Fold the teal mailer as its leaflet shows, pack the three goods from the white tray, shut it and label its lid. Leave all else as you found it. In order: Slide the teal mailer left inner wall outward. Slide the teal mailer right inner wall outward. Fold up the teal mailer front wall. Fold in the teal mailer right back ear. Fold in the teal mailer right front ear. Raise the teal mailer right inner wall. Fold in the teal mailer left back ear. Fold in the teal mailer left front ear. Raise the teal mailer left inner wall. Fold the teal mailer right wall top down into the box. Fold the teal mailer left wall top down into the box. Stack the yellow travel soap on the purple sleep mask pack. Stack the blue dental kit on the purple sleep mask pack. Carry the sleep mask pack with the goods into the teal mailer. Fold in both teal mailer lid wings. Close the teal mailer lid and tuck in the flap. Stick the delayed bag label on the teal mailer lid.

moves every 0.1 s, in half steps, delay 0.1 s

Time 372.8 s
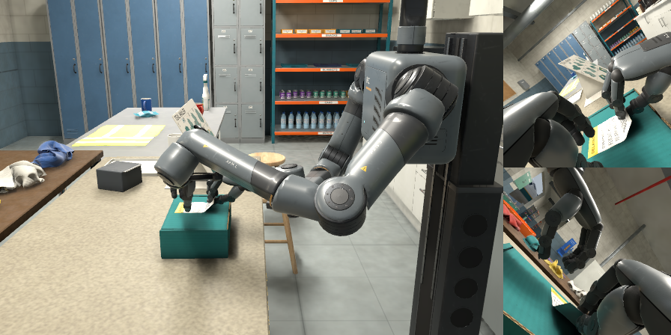C517 R472608541437571532427432505000t517540622i524551624m506552623r487549620e567599602 L455601523497593537514537408031t517477623i526429624m506430624r485429621e537576448

L475502516
L474502518
L476504515
L487502510
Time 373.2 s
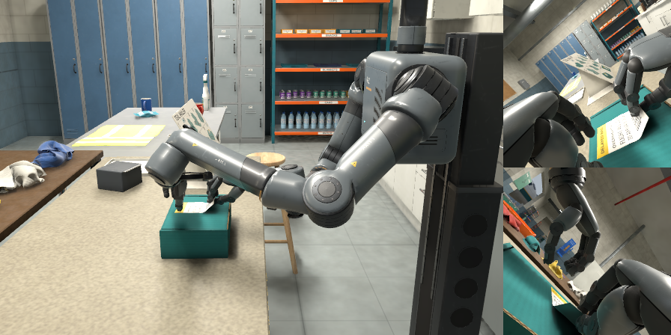C517 R472609541437571532427432505000t517540622i524551624m506552623r487548620e567599601 L450602527497593537514537408031t517477623i526429624m506430624r485429621e532574453

hold
hold
hold
hold
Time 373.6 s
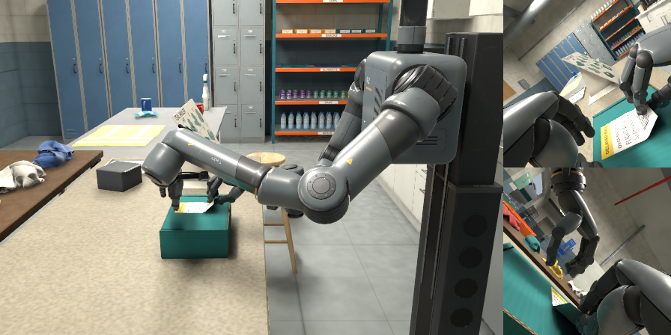C517 R472609541437571532427432505000t517540622i524551624m506552623r487548620e567599601 L449602528497593537514537408031t517477623i526429624m506430624r485429621e532574453

L499500504
L502504527
L504510551500502500500
L505514564
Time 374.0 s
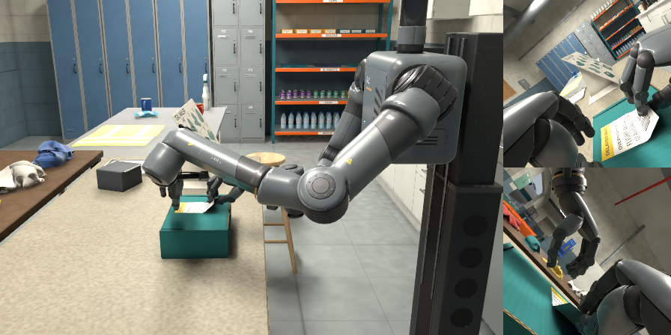C517 R472609541437571532427432505000t517540622i524551624m506552623r487548620e567599602 L449603530497593537514537408031t517477623i526429624m506430624r485429621e532574454

L505514564500502500500
Rm500496499r500497499 L505514559
L504514551
L503522530
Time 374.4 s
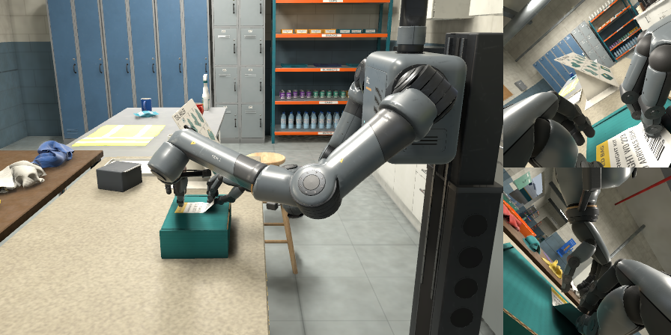C517 R472609541437571532427432505000t517540623i524551624m506552623r487548620e567599601 L450606544498593537513537408031t517477623i526429624m506430624r485429621e529575462

L502524511
L502518501
Rt502511496i499492497m500498499 Lm500500501
Rt501504499i500497499m500499500r500500499 Lt500503501
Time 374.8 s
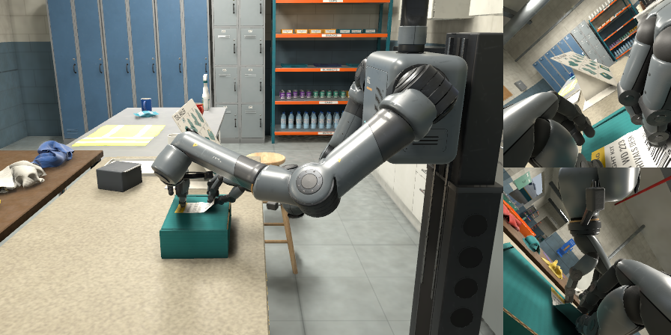C517 R473609541437571532427432505000t517539623i524551624m506552623r487547620e567599602 L450608547497593537513537408029t517475623i526429624m506430624r485429621e529575465

Rt500499500i500501500m500501500r500501500
Rt500499500r500502501 Lt500504502
Rt500498500i500502500m500502500r500503501
Rt500498500i500503500m500503500r500504500 Lt500505501
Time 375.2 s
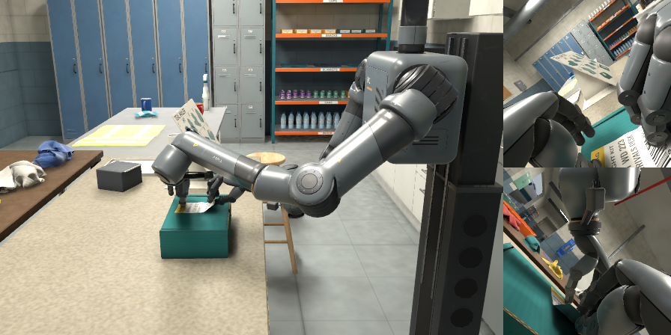C517 R473609541437571532427432505000t517538623i524553625m506553623r487548620e567599601 L450608547497593536513537408029t517475623i526429624m506430625r485429621e529575465

Rt500494500i501507500m500507500r499508500 Lt500505501
Rt500489500i501511500m500510501r499516501 Lt500506501
Rt500488500m500509501r499513501
Rt500489500 Lt500506501
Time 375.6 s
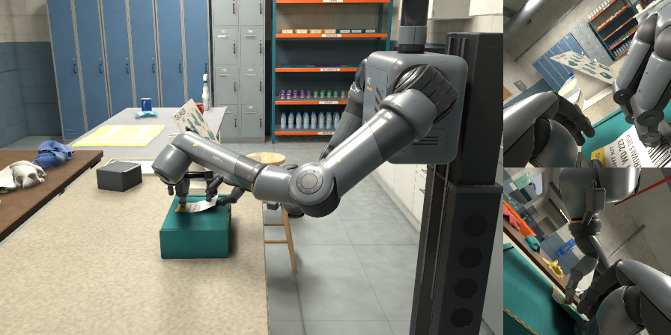C517 R473609541437571532427432505015t517530623i525561624m506562624r486560621e567599601 L450608548497593536513537408029t517475623i526429624m506430625r485429621e529575465

Rt500492500r500503500 Lt500507501
Ri500501500
R501498498500500497500 Lt499507501
R498496499501500486500t499497501 Lt499507501
